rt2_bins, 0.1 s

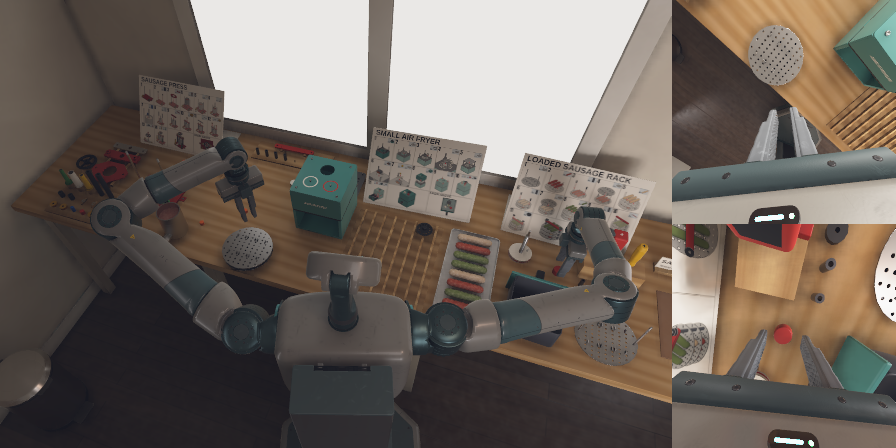R 480 -734 44, 0 0 -100, -97 23 0, 56. L 489 304 318, 0 0 -100, 55 -83 0, 21. Base. Camera -448 -35 1446, 62 5 -78, 3 -100 -4

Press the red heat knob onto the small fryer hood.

0 128 128 122 128 128 128 144 128 128 128 128 128 128 214 128 128 128
